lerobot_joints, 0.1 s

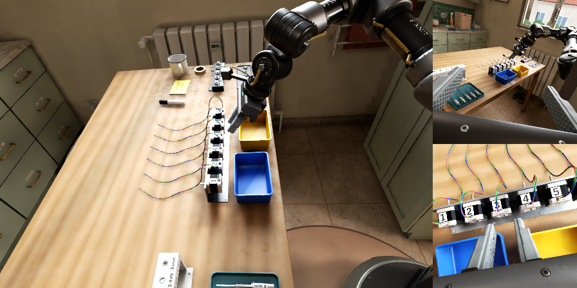R joints 59 122 -61 121 -62 -7 -44, 267 -701 155, 38 -33 -86, -65 -76 0, 26. L joints 61 30 -10 133 -66 19 -77, 388 68 385, -4 -100 -7, -100 4 -2, 110. Torso joints 629. Camera 600 -252 664, -36 -59 -72, -79 60 -11
{"right_j1.pos": 58.8, "right_j2.pos": 122.0, "right_j3.pos": -61.3, "right_j4.pos": 120.9, "right_j5.pos": -61.7, "right_j6.pos": -7.3, "right_j7.pos": -44.2, "right_grip.pos": 24, "left_j1.pos": 60.7, "left_j2.pos": 30.3, "left_j3.pos": -9.6, "left_j4.pos": 133.3, "left_j5.pos": -65.6, "left_j6.pos": 18.8, "left_j7.pos": -77.1, "left_grip.pos": 100, "t1.pos": 629.2}

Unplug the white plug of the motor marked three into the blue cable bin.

{"right_j1.pos": 58.5, "right_j2.pos": 120.5, "right_j3.pos": -62.1, "right_j4.pos": 119.9, "right_j5.pos": -61.1, "right_j6.pos": -8.4, "right_j7.pos": -44.3, "right_grip.pos": 24, "left_j1.pos": 60.7, "left_j2.pos": 30.2, "left_j3.pos": -9.7, "left_j4.pos": 133.2, "left_j5.pos": -65.6, "left_j6.pos": 18.7, "left_j7.pos": -77.2, "left_grip.pos": 100, "t1.pos": 629.1}
